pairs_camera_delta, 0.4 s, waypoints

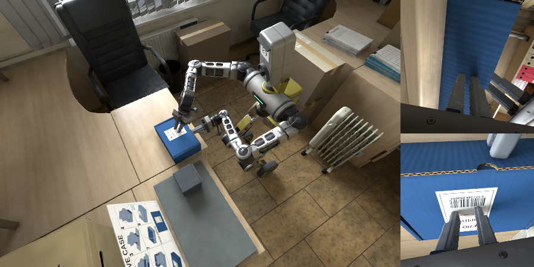R -135 -25 1153, -33 75 57, 69 61 -40, 24. L -40 -11 1193, -89 45 2, -23 -43 -87, 9. Base. Camera 1806, -4 -53 -85

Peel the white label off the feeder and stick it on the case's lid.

R: position x=+15 y=-5 z=+12 rotation rx=+1.0 ry=+1.4 rz=-0.7 grip=-1 | L: position x=-3 y=+3 z=+1 rotation rx=+0.2 ry=+0.5 rz=-0.3 grip=+1 | base forward=+0 left=+0 turn_left=+0.0
